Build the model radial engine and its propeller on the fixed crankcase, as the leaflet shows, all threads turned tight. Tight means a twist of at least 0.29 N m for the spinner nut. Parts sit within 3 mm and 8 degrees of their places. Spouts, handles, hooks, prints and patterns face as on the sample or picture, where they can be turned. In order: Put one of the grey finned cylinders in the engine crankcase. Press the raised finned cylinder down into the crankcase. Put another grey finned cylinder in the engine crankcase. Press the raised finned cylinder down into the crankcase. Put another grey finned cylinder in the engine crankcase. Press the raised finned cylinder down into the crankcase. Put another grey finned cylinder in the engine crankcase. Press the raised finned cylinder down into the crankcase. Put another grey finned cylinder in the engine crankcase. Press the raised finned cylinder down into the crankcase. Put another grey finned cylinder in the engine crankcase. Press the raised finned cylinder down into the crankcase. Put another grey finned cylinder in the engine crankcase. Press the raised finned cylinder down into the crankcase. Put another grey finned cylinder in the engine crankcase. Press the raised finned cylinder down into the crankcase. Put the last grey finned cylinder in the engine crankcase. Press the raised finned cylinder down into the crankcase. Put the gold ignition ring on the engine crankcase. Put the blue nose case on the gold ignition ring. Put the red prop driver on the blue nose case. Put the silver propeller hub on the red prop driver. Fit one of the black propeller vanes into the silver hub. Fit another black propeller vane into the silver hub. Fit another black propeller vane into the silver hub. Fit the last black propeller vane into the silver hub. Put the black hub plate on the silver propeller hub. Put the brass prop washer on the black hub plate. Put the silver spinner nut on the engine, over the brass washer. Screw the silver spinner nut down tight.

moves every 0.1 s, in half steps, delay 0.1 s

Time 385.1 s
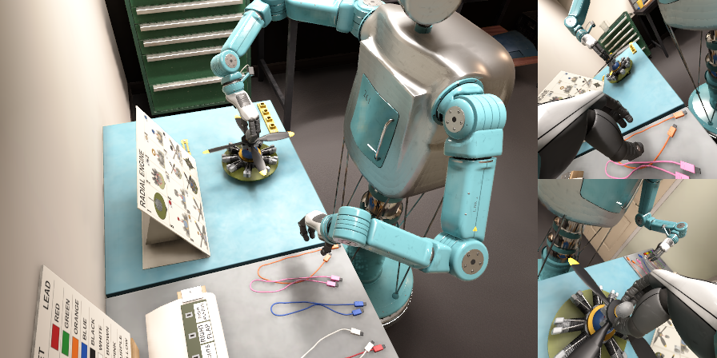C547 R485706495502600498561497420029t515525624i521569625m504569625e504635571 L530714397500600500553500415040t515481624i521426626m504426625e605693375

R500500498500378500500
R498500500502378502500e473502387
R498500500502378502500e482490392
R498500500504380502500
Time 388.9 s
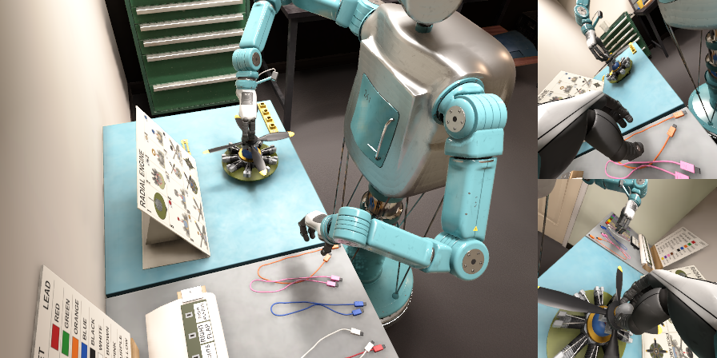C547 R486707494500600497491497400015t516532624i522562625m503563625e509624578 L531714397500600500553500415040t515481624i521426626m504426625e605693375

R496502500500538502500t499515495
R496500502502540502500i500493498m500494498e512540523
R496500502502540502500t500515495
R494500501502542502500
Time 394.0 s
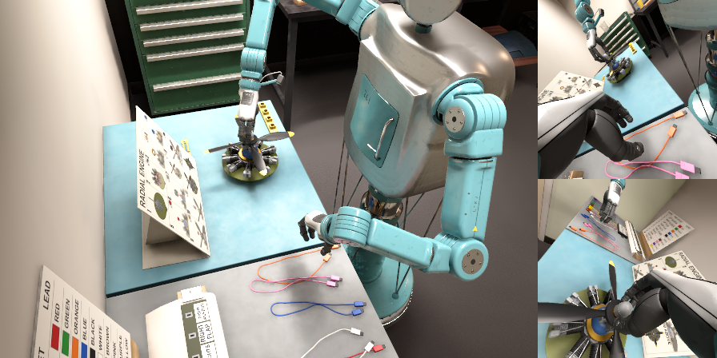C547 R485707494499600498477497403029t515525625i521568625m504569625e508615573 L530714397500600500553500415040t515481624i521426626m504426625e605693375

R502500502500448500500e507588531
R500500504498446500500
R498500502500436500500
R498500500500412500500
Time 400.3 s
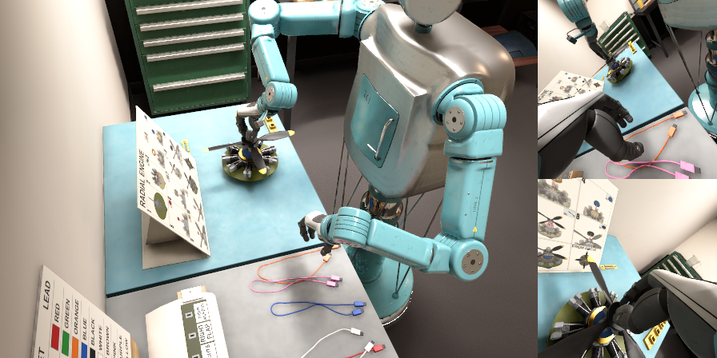C547 R485707493497600501427497569015t519532624i521561625m504563625e497638544 L530715397500600500553500415040t515481624i521426626m504426625e605693375

hold
Rt499512497i500495499
Rt500505499i500498500m500499500
Rt500500499i500501500m500501500
R502502504t500499500m500501500
Rt500499500i500502500m500502500
Rt500499500i500503500m500503500
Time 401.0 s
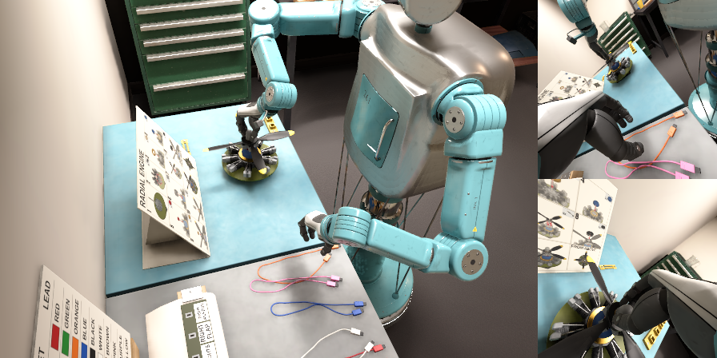C547 R485707494497600502428497569018t519529624i521562625m504564625e497638543 L530714397500600500553500415040t515481624i521426626m504426625e605693375

Rt500497500i500504500m500504500
hold
Rm500501500
Rt499499500i500502500m500501500
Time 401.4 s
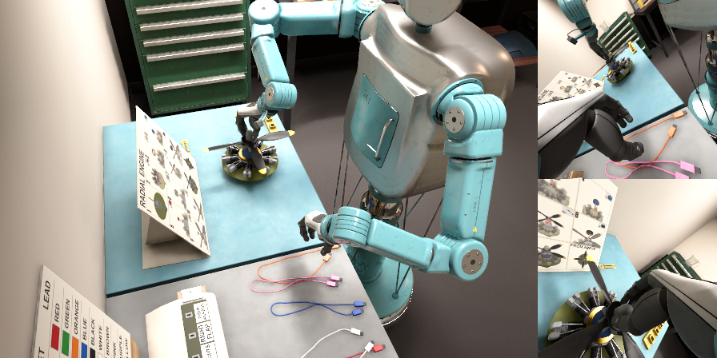C547 R485707494498600502428497569025t519527625i521565625m504567625e497638543 L530714397500600500553500415040t515481624i521426626m504426625e605693375

Rt498499500
R500500500500494500500t497499500i500502501
R502500502500482500500
R502500502500460500500i500501500
R500500500500438500500
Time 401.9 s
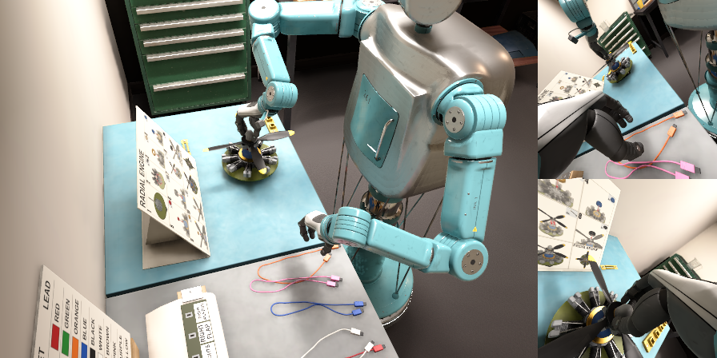C547 R485707494498600502424497564028t516525625i521568626m504568625e497638545 L530715397500600500553500415040t515481624i521426626m504426625e605693375

R500500500500416500500e512470565
R500500500500396500500
R502500502500386498500e535466602
R502500502500386498500
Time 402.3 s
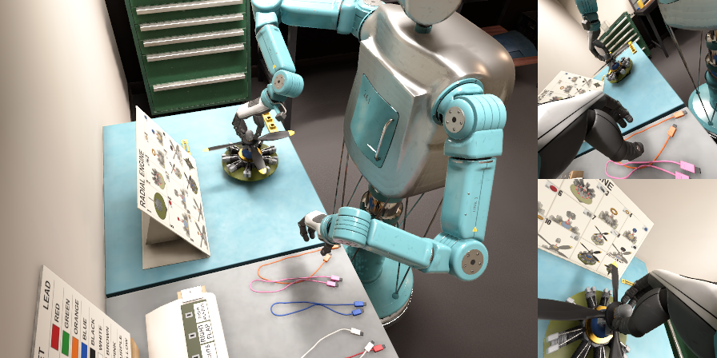C547 R485707494497600501401497511028t516525625i521568625m504568625e499633558 L530714397500600500553500415040t515481624i521426626m504426625e605693375

R502500500498398500500e547490595
R500498500498414500500
R498498502498440500500e528500543
R498500500498464500500e518512526
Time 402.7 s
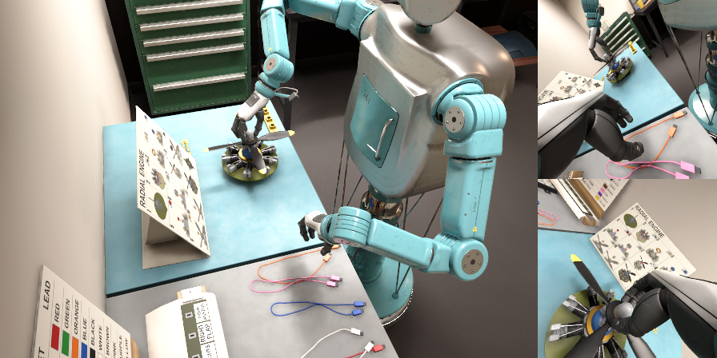C547 R485707494497600499420497441028t516525625i521568625m504568625e508629576 L530714397500600500553500415040t515481624i521426626m504426625e605693375

R498500500498482500500
hold
hold
hold
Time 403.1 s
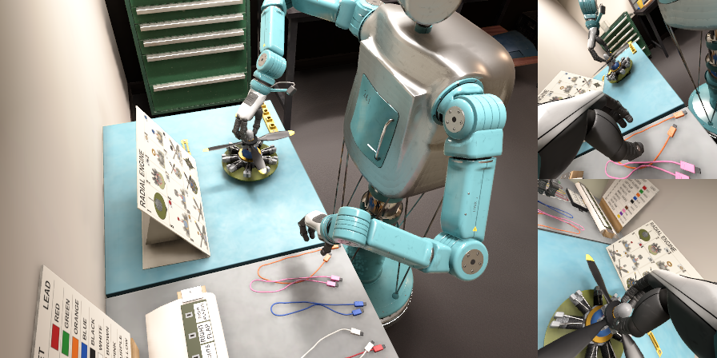C547 R485707494497600497431496427028t516525625i521568625m504568625e510630580 L530714397500600500553500415040t515481624i521426626m504426625e605693375

Rt499505500i500496500m500496500
Rt499506500
Ri500496500m500496500
Rt500500499i500496500m500496500
Ri500496500m500496500
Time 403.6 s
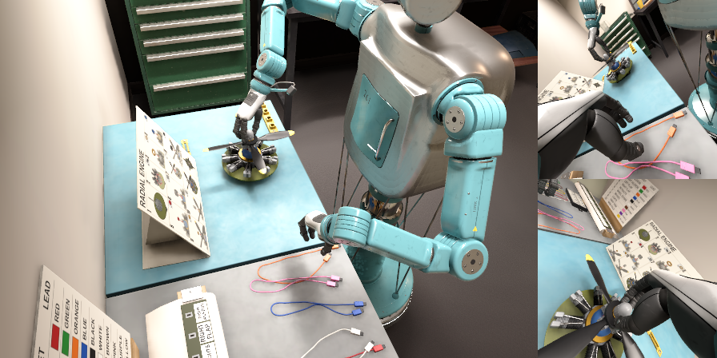C547 R485707494498600497431496428022t515528625i521565625m504565625e510630580 L530714397500600500553500415040t515481624i521426626m504426625e605693375

Ri500501500m500496500
Rm500496500
Rm500495500
Rt501511498i500492498m500497499
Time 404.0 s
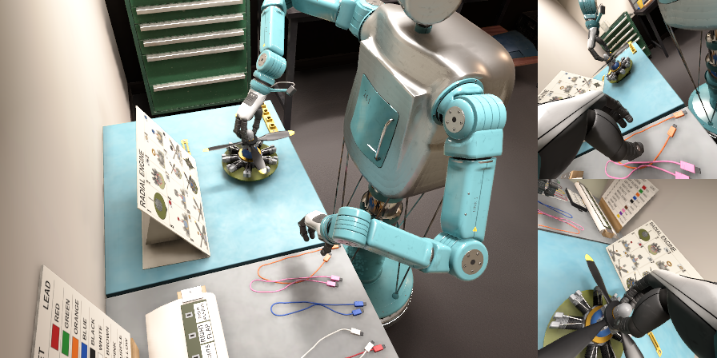C547 R485707494497600497431496428021t515526624i521564625m504561625e510630580 L530714397500600500553500415040t515481624i521426626m504426625e605693375

Rt502521494i499485496m500495497
R502502500500504500500t502524492i499484495m500494496
R502502500500512500500t503527490i499484494m500492496
R504500498502528500500t503526491i499483494
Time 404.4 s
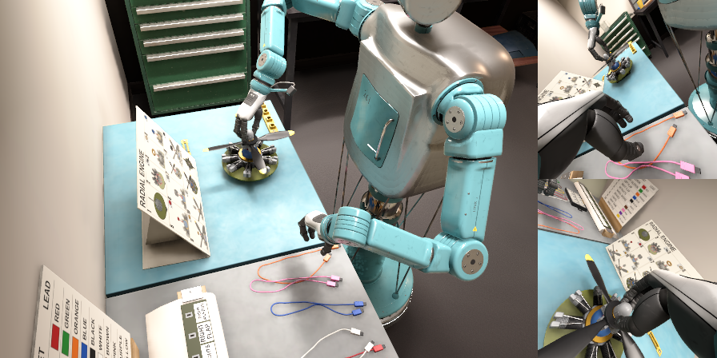C547 R485707494497600497430496428017t515529624i521562625m504559625e510630580 L530714397500600500553500415040t515481624i521426626m504426625e605693375

R502500498502550500500t504525491
R500502498500572498500t505526490i499482493m501492496
R500502500500596500500t506527490e457520426
R500502502500612500500t507528489i498482492m501490495
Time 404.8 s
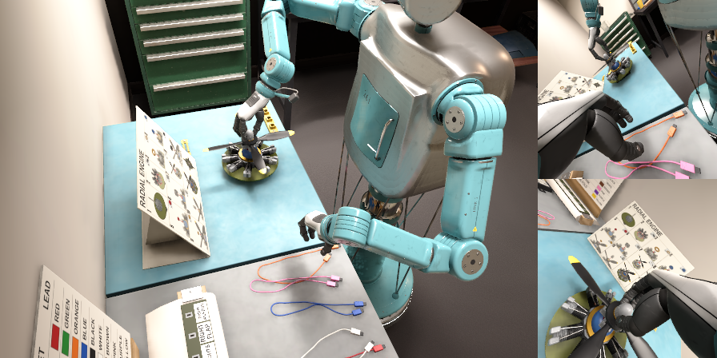C547 R485707494497600499410497456015t512530623i522561625m503560625e507634575 L530714397500600500553500415040t515481624i521426626m504426625e605693375

R498500504502618500500t510530487i498481491m501487494
R500500502502610500500t513534484i498478490m501486493e471534399
R502500500502594502500t515533485m501489495e480518414
R500498498502574502500e486496432
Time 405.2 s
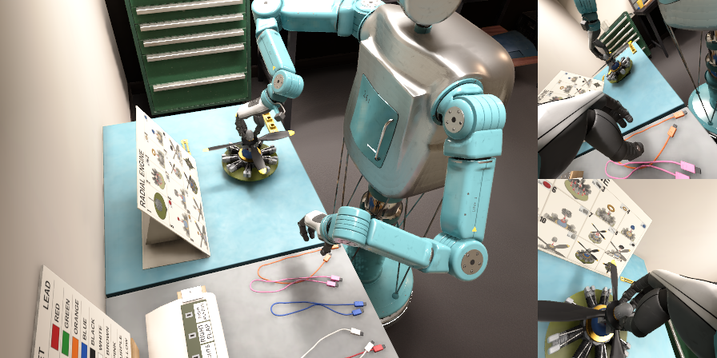C547 R485707494498600501406497534010t506533622i525559624m503557623e499640554 L530714397500600500553500415040t515481624i521426626m504426625e605693375

R498498498500550500500t519530486i492479490e490482453
R498498498500530500500t521532485i491474488m502485494e495482471
R496496498500514500500t515530486i491478491m502487495
hold
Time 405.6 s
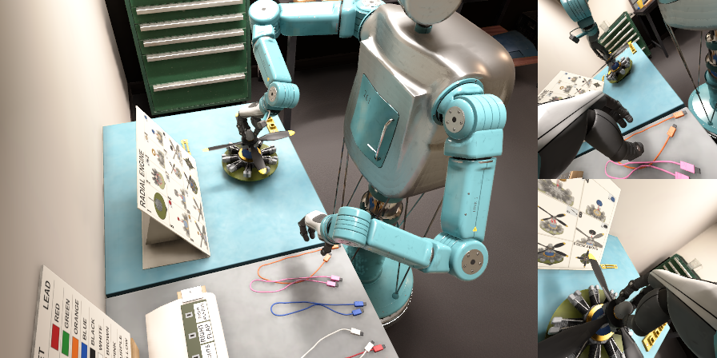C547 R486707494497600502426496567004t504539620i529558625m503557624e497639544 L531714397500600500553500415040t515481624i521426626m504426625e605693375

Rt514531485i495470486m501490496
hold
Rt515528487i498472487m501490495
Rt515521492i498477490m500494497
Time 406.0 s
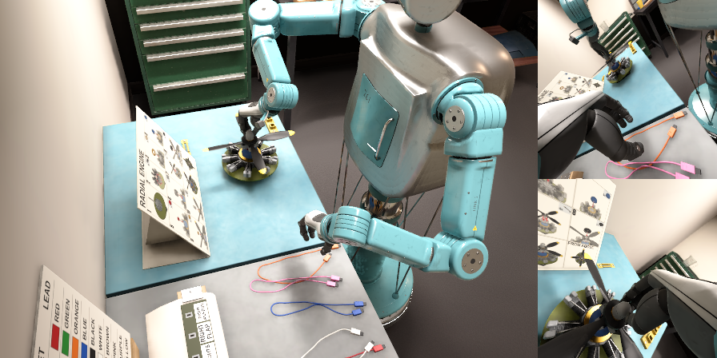C547 R485707495497600503428495569000t503542619i522560626m504552624e497639544 L530714398500600500553500415040t515481624i521426626m504426625e605693375

R501498488t508495503i499496497m499507501
Rt509477507i499510500m499511500
Rt508472507i499513500m500511500
Rt510468507i499512500m500510500
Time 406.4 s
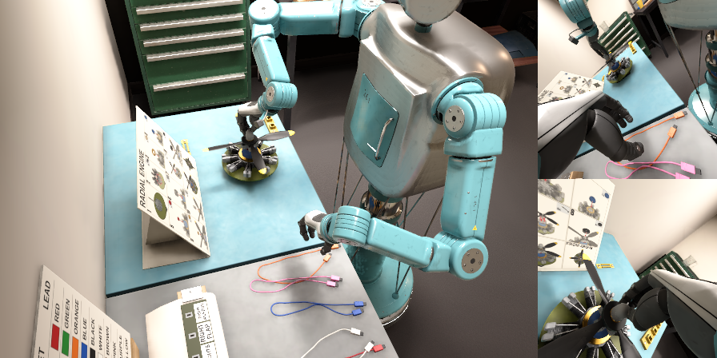C547 R485707496497600503428496569000t505550617i522560625m504559625e497638544 L530714398500600500553500415040t515481624i521426626m504426625e605693375

Rt514469507i499506501
Rt512485502
Rt503501500i500499500
Rt498507500
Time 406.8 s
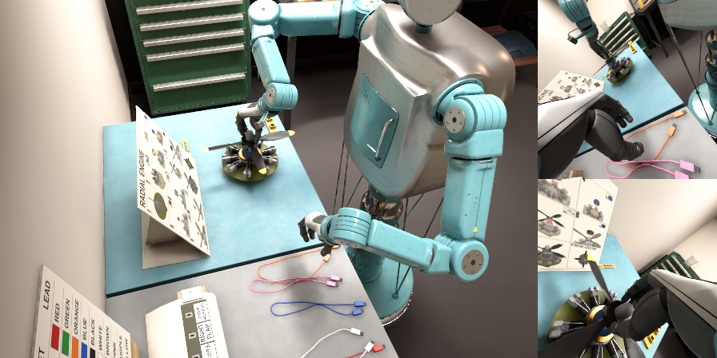C547 R485707493497600503428496569039t517516625i521570626m504569625e497639543 L530715397500600500553500415040t515481624i521426626m504426625e605693375

Rt497508500
hold
hold
hold
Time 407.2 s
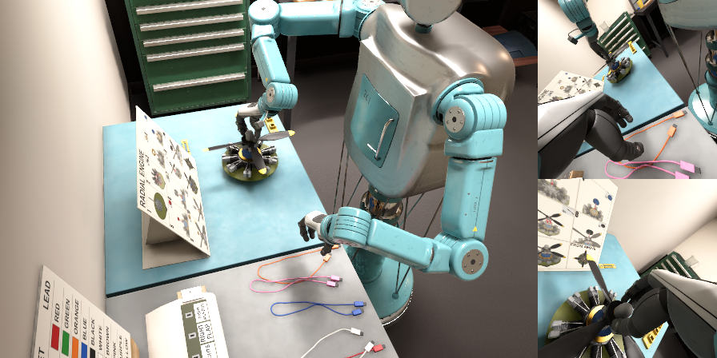C547 R485707494497600502427496569031t516523625i521569625m504569625e497638543 L530715397500600500553500415040t515481624i521426626m504426625e605693375

R500500500500492500500m500499500
R500500500500478500500
R502500500500456500500
R500500500500434500500e506472545
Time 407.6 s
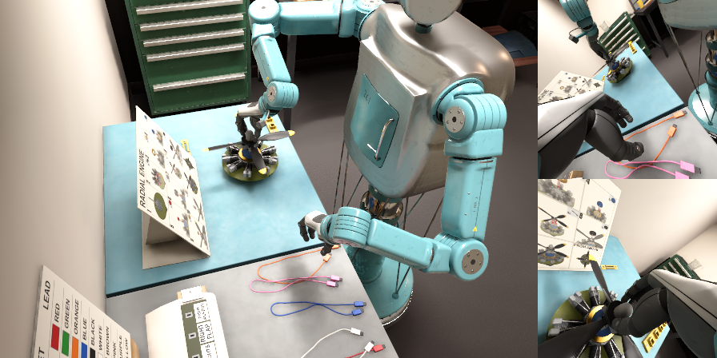C547 R485707494497600502423496563030t516524625i521569625m504569625e497638545 L530715397500600500553500415040t515481624i521426626m504426625e605693375

R500500500500410498500
R500500500500394498500e523464595
R502500502498386500500
R502500502498386500500
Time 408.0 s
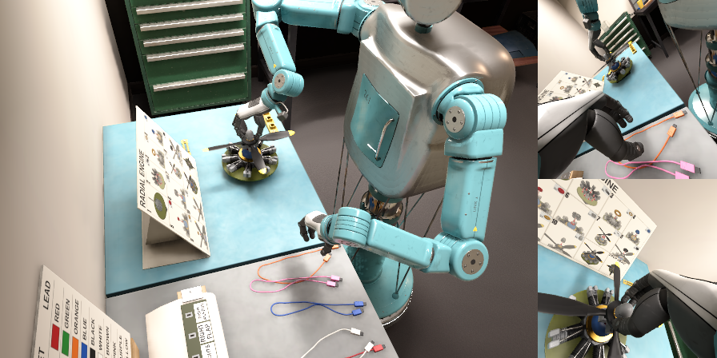C547 R485707494497600501400497507030t515524625i521569625m504568625e499632558 L530715397500600500553500415040t515481624i521426626m504426625e605693375

R502498502498400500500
R500498500498420500500e538498564
R498500500498446500500e526508541
R498500500500468500500
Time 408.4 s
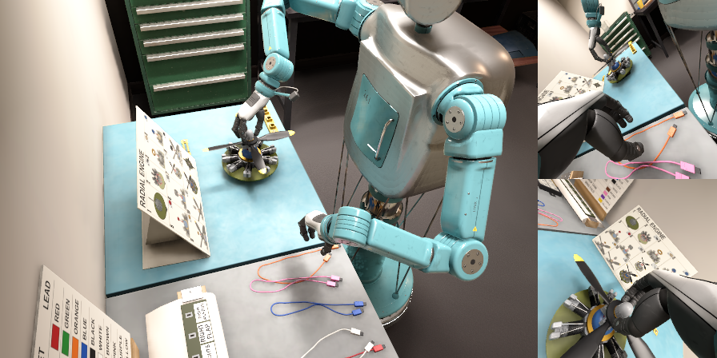C547 R486707494497600498421497439030t515524625i521569625m504568625e508629577 L530714397500600500553500415040t515481624i521426626m504426625e605693375

R498500500500484500500
hold
hold
hold
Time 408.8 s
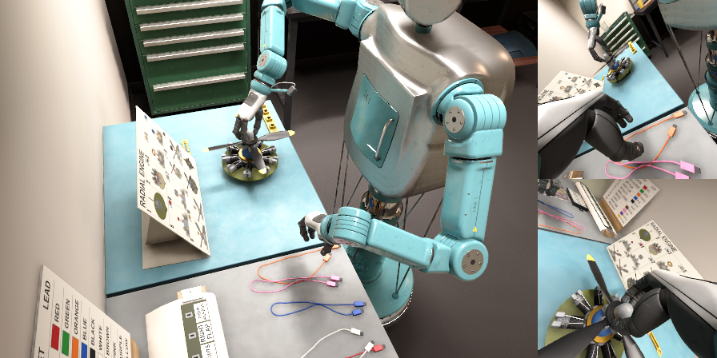C547 R485707494498600498431497427030t515524625i521569625m504568625e510629579 L530714397500600500553500415040t515481624i521426626m504426625e605693375

Rt500506499i500496500m500496500
hold
Rt500505500i500496500m500496500
Rt500499500i500496500m500496500
Ri500496500m500496500
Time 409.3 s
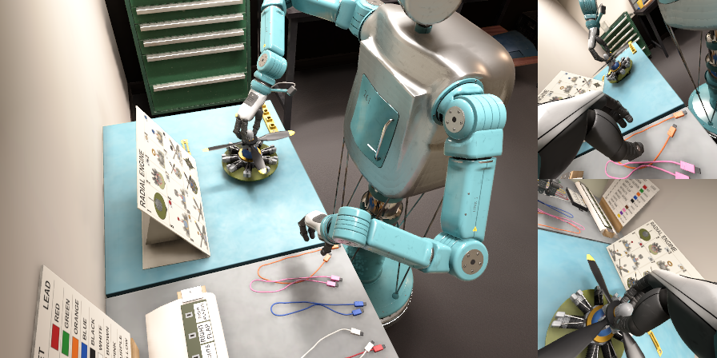C547 R485707494498600498431497428022t516528624i521565625m504564625e510629579 L530714397500600500553500415040t515481624i521426626m504426625e605693375

R500500500i500496500m500496500
Ri500501500m500495500
Rt500508498i500496498m500498499
Rt502523493i499486495m500494497
Rt503534486i499478491m501490494
R500498500500506500500t503531488
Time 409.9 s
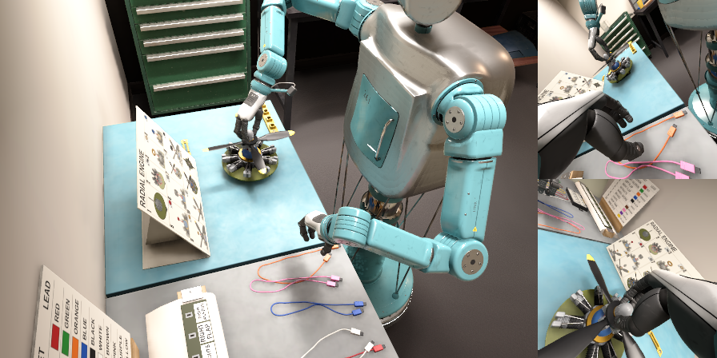C547 R485707494498600498431497428017t516530624i521562625m504561625e510629579 L530714397500600500553500415040t515481624i521426626m504426625e605693375

R500498500500514500500t503528490i498481493
R500498500500532500500t503529489
R500498500500554500500t503532486i498479491m500488495
R500500502500578500500t503534483i499476489m500485493
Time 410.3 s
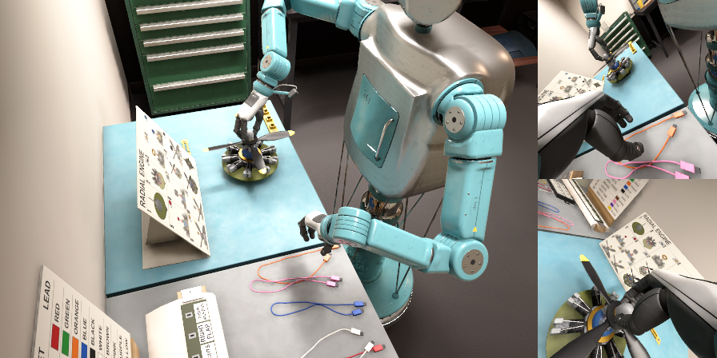C547 R486707494498600498420497440015t516531624i521561625m505562625e509631578 L530714397500600500553500415040t515481624i521426626m504426625e605693375

R498500502500600500500e457524420
R498498502502612500500t506531486i497480491m500485493
R495498506502618500500t511532486i498480491m501484493
R497498510502610502500t515534484m501483492e473530405
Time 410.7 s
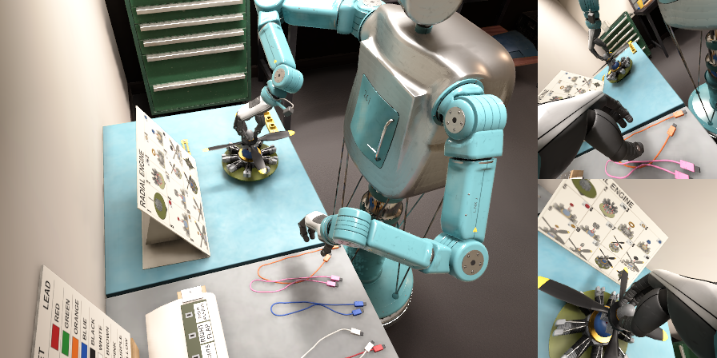C547 R486707493498600500400498508012t506533622i524556624m503563625e501637563 L530715397500600500553500415040t515481624i521426626m504426625e605693375

R499498510504594500500t518534484m501482492e482512418
R503498512504572498500t520534484e488490441
R505498513502548500500e494482461
R507498513502528500500t516533485i499482491m502485493e496482480
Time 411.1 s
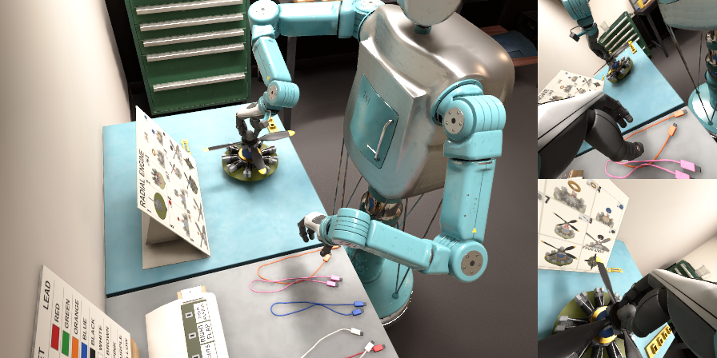C547 R484707492497600501422497562012t502533622i521556623m503564626e497640546 L530715397500600500553500415040t515481624i521426626m504426625e605693375

hold
hold
Rt502525487
Rt498517491i503482492m500486494
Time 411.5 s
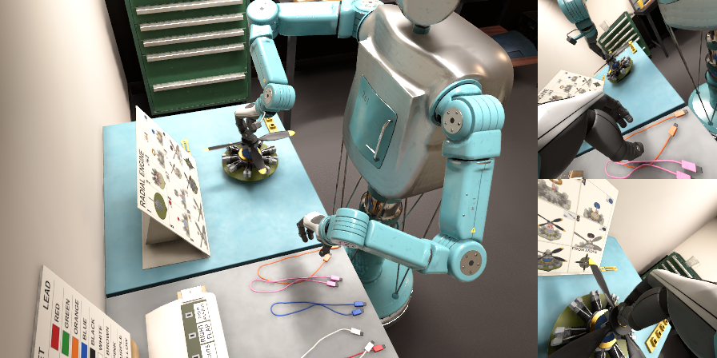C547 R483707493496600501428496569000t523550617i517553622m505559624e496638543 L530715397501600500553500415040t515481624i521426626m504426625e605693375

Rt497514493m500488495
Rt495504498i502489495m500494497
Rt491487505i502504500m499504500
Rt490474507i502515502m499511501
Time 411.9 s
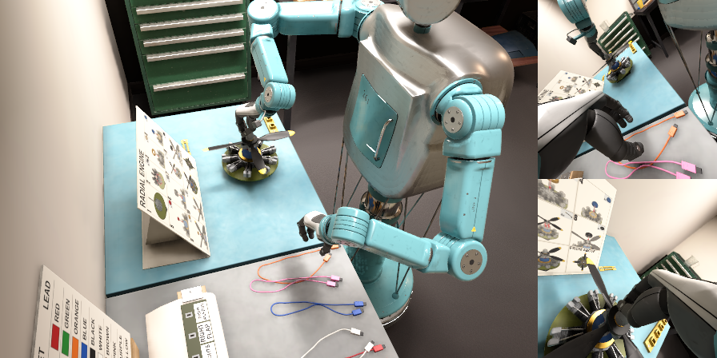C547 R483707494496600502428496569000t526551617i519554623m505558624e496637543 L530715397500600500553500415040t515481624i521426626m504426625e605693375

Rt489471507i501515502m499512501
R514504503t487467507i501510502
Rt485470505m500503501
Rt490486501
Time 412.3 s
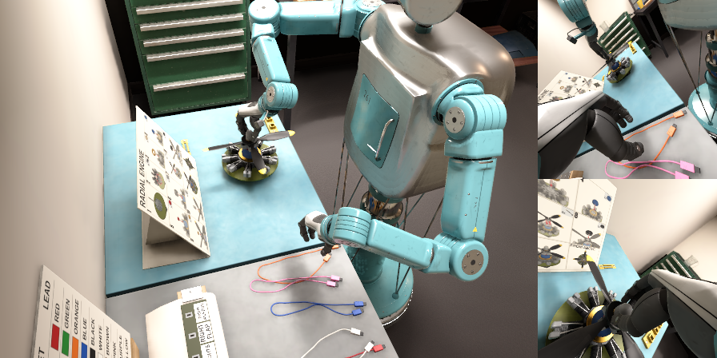C547 R485707494497600502428496569031t517523624i521569625m504570625e497637543 L531715397500600500553500415040t515481624i521426626m504426625e605693375

Rt498502500
Rt502508500
Rt503508500
hold
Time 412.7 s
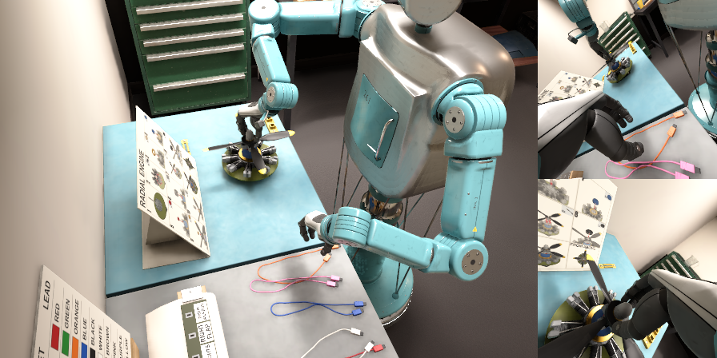C547 R485707494497600502428496569034t513521625i521569626m504570626e496638543 L530715397500600500553500415040t515481624i521426626m504426625e605693375

hold
R500500500500492500500t501502500m500499500
R500500500500478500500
R500500500500456498500
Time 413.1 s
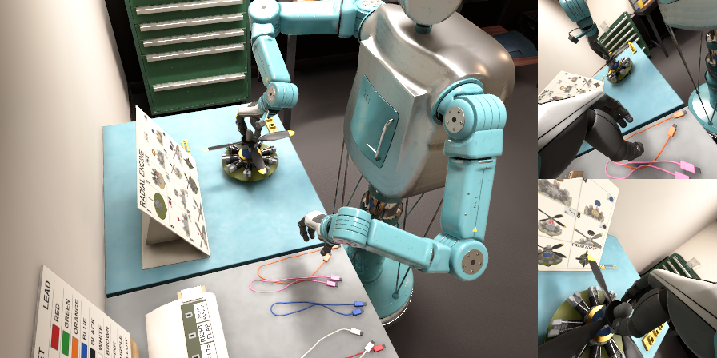C547 R485707494497600502425496566030t515524625i521569626m504569626e496637544 L530715397500600500553500415040t515481624i521426626m504426625e605693375

R500500500500434498500
R500500502500410500500e513466570
R502500502500394500500
R502500500498386500500
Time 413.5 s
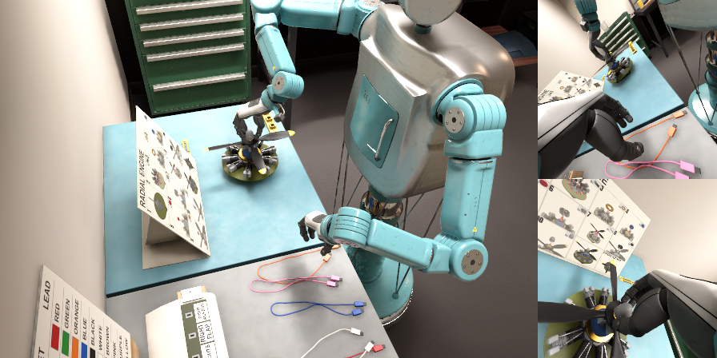C547 R485707494497600501402497517029t515525625i521569626m504569626e498633553 L530715397500600500553500415040t515481624i521426626m504426625e605694375

R502500500498386498500e546476605
R502500502500400500500e546488589
R500498502498420500500e540502566
R498500500498446500500e526510541
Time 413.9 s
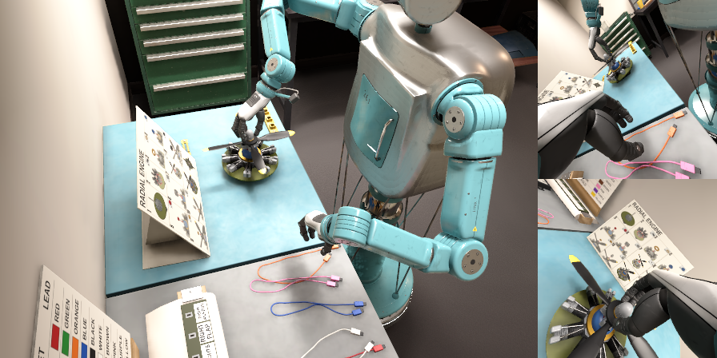C547 R486707494497600499417497444029t515525625i521569626m504569626e506629574 L530714397500600500553500415040t515481624i521426626m504426625e605693375

R498500500498468500500
R500500500500484500500
hold
hold
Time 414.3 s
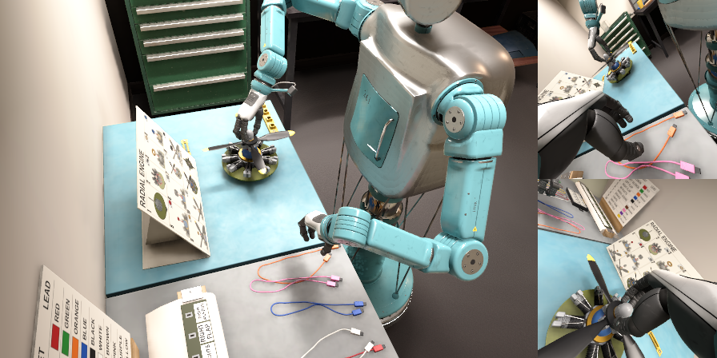C547 R486707494497600498431497427029t515525625i521569626m504569626e510629579 L530715397500600500553500415040t515481624i521426626m504426625e605693375

hold
Rt500506500i500494500m500494500
hold
Rt500506500i500494500m500494500
Rt500506500i500499500m500494500
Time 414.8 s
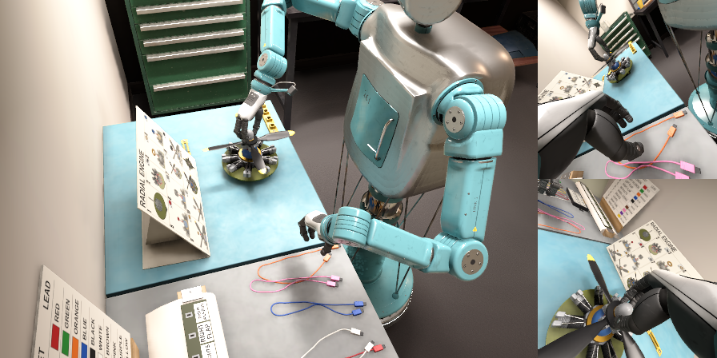C547 R486707494497600498431497428020t515529625i521565626m504564626e510629579 L530714397500600500553500415040t515481624i521426626m504426625e605693375

Rt501508498i500494499m500497499
Rt502522492i499485495m500493496
Rt503529488i499480492m501491495
hold
R498500500500506500500t503529488i499480492m501489496
R498500500500514500500
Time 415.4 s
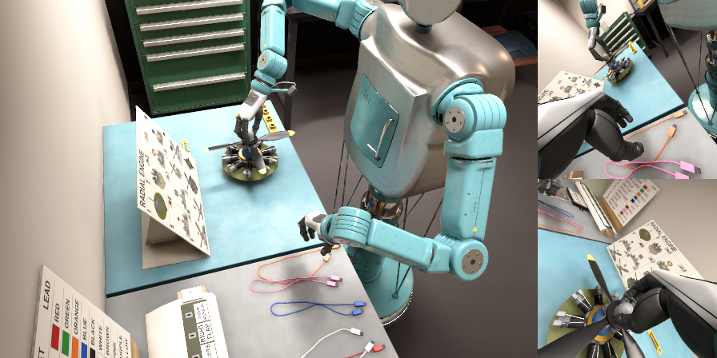C547 R486707494498600498431497428015t515532624i522563625m504562625e510629579 L530714397500600500553500415040t515481624i521426626m504426625e605693375

R498500500500532500500t503530487i498479492
R498500500500554500500t504531487m500488495
R496502500500578500500t505531486
R496502500500600500500t508535484i496478491m501487494e456522417
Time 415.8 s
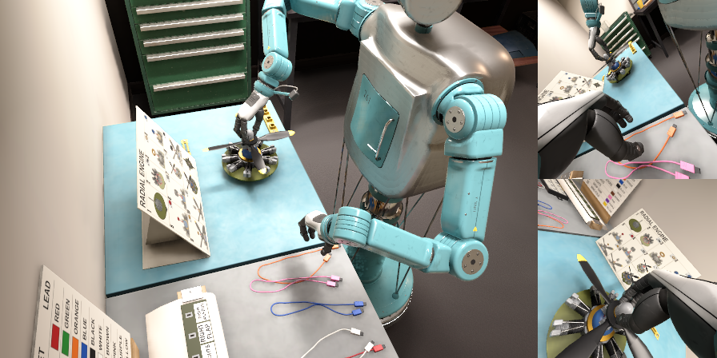C547 R486707494498600498416497445014t512533624i524561625m504562626e508632577 L531714397500600500553500415040t515481624i521426626m504426625e605693375

R496500502500614500500t512538481i496477489m501485493
R496500502502618500500t515538481
R498500500502608500500t518538481i498475489e473534401
R503496492500590502500i504475489m501494498e480512414
